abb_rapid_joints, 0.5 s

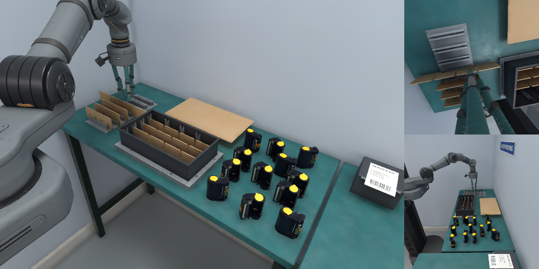R joints -21 -10 61 58 -20 72 -20, 623 311 104, 0 0 -100, 52 -85 0, 28. Torso joints 799. Base. Camera -11 -466 613, 68 45 -58, 57 -82 4
MoveAbsJ [-21.2,-10.1,61.5,57.9,-19.8,71.7,-20.1], vmax, fine, tool0;
g_MoveTo 28.3;
Set_torso [798.7];
Set_base [0.0,0.0,0.0];

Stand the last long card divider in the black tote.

MoveAbsJ [-22.6,-9.7,64.3,55.0,-19.8,71.0,-16.7], vmax, fine, tool0;
